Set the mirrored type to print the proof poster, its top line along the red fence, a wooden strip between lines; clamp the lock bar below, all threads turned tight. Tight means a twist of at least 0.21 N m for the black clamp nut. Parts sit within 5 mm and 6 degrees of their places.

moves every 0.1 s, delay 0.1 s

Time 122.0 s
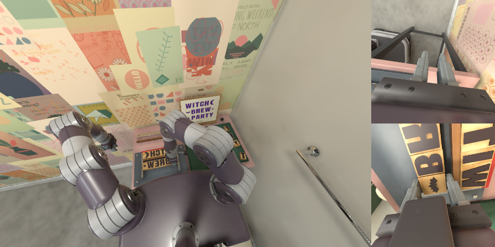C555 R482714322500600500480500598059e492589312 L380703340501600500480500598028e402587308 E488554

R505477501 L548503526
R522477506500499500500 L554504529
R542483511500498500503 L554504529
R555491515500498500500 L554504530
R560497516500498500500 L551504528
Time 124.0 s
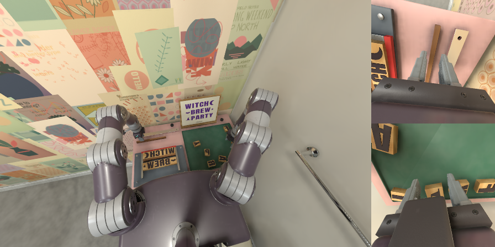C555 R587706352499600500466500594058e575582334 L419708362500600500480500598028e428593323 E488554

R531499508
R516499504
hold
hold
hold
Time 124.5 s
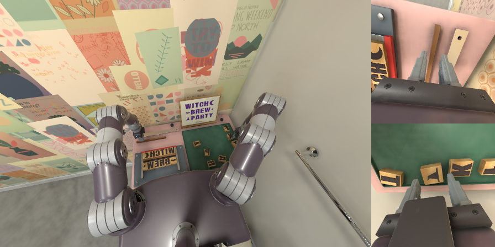C555 R598706355499600500465499594058e583585331 L419708362500600500480500598028e428593323 E488554

L500499499
hold
R499499498
R498499498
hold
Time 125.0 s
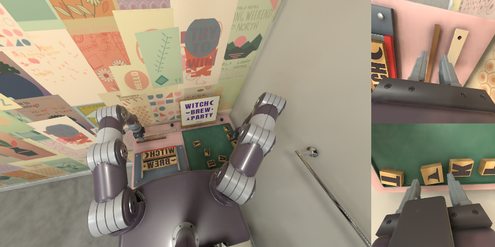C555 R598706355500600501465499594058e583585331 L419708363500600500480500598028e428593323 E488554

hold
hold
L499508499
L499517499
L499522499500500501500
L499521499
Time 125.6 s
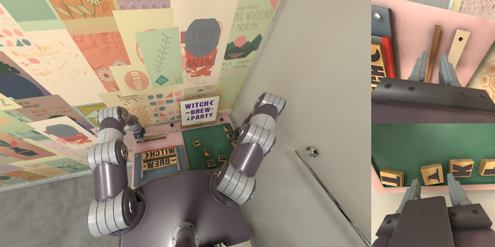C555 R598706355500600501465499594058e582585331 L419711363500600500480500598028e428596324 E488554

L500518499
L500514498
L499508499
L499502499
hold
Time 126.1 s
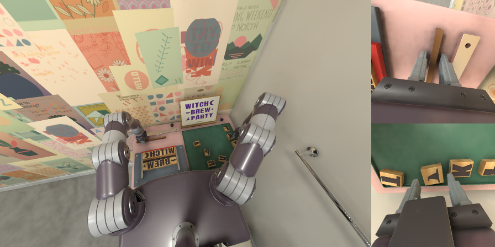C555 R598706355500600501465499594058e583585331 L419720363499600500480500598028e428604324 E488554

L500499499501500500472
hold
hold
L499499498
hold
hold
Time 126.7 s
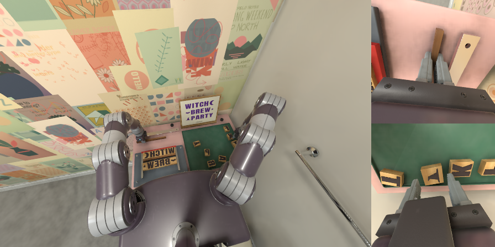C555 R598706355500600500465499594058e583585331 L419720362499600500480499598011e428604324 E488554

hold
hold
hold
L499499500
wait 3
L499487498
L500474496
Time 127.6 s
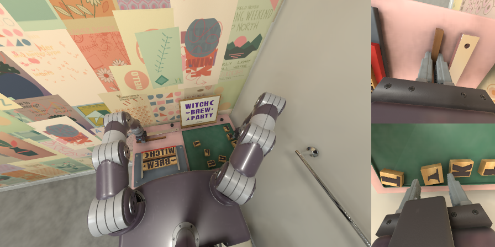C555 R598706355500600500465499594058e583585331 L419720363499600500480500598011e428604324 E488554

L504466487
L510467475
L516479461499500499500
L521492451
L522499446
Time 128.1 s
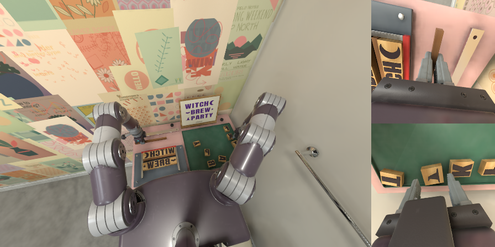C555 R598706355500600500465499594058e583585331 L424706351499600501480499598011e430587321 E488554

L522499446
L523499446
L523500446
L522500446
L521500447
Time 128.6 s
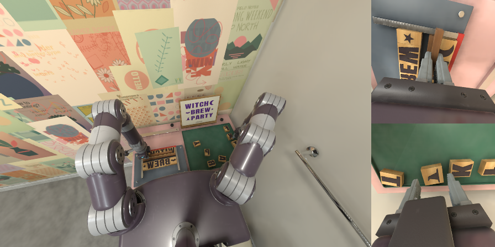C555 R598706355500600500465499594058e582585331 L436706323500600501480499598011e435579317 E488554

L521502449
L518505455
L511510471
L504514488
L500511497
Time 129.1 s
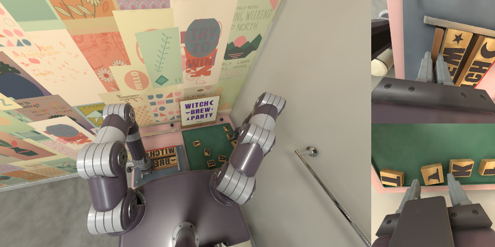C555 R598706355500600501465499594058e582585332 L444710302500600500480500598011e442585317 E488554

hold
hold
hold
L500502499
L500506499500499500500
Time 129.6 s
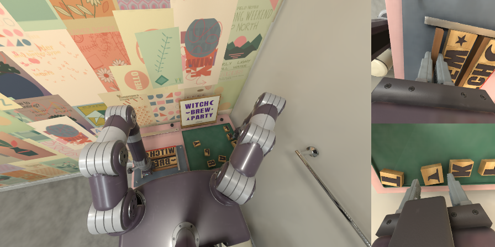C555 R598706355500600501465499594058e582585332 L444712302500600500480500598011e442586317 E488554

L499508499
L499509499
L499509499
L499507499
L499504499
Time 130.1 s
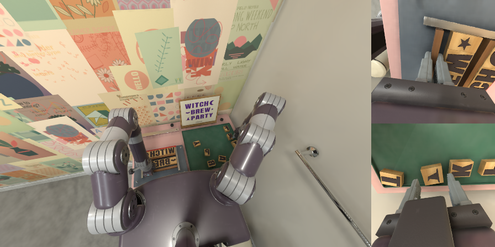C555 R598706355500600501465499594058e582585331 L444716302500600500479500598011e442590318 E488554

L500501499
hold
hold
L499499498500500500510
L499499499500500500506
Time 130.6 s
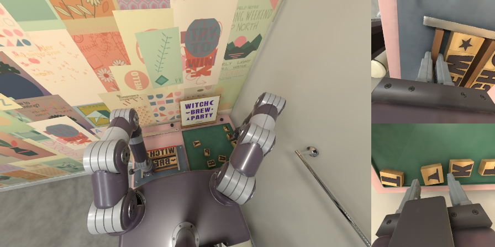C555 R598706355500600501465499594058e582585332 L444717302499600500479500598021e443592319 E488554

L500498499
L502488498
L508478496
L526484492
L543497488
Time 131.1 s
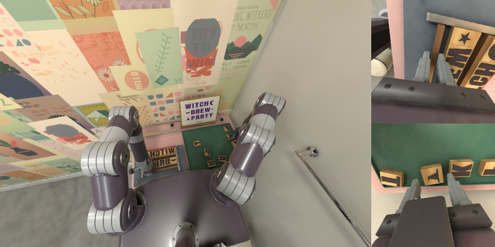C555 R598706355500600500465499594058e583585332 L450711301499600500479500598017e450586317 E488554

L538511489
L521518495
L506515503
L498507510
R498498499 L496502513
